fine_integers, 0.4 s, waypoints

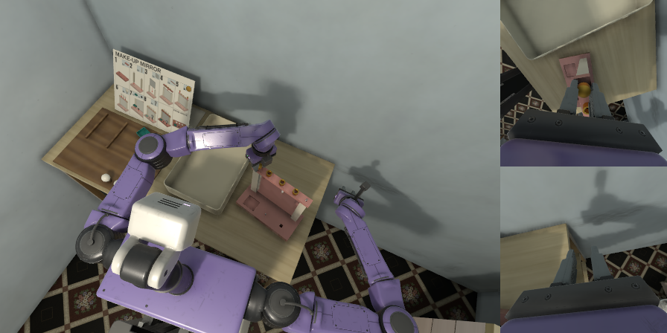R 553 -440 925, 70 -12 -71, -17 -98 -1, 30. L 497 -77 1039, 0 0 -100, 75 -66 0, 24. Base. Camera 45 -143 1935, 44 10 -89, 30 -95 4
55282,-44048,92505,28375,-2517,11733,2954,49684,-7698,103898,-28576,-12941,-13,2377,0,0,0

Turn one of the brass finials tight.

55280,-44023,92515,28373,-2515,11733,2954,49676,-7685,103882,-29549,-10573,-47,1765,0,1,0
